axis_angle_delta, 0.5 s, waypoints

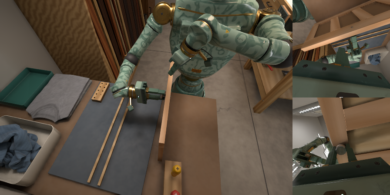R 476 -160 1024, -6 100 4, 1 4 -100, 30. L 417 -136 1120, 2 -38 -92, 88 -44 20, 0. Base. Camera 893 -108 1569, -57 -18 -80, -25 97 -3

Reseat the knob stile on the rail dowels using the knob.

right position: 0.0 0.1 -1.2; rotation: -0.92 0.38 -0.02 1.7; gripper: 0.0
left position: -13.3 -0.4 -1.4; rotation: 0.18 0.09 -0.98 49.9
base: 0.0 0.0 0.0
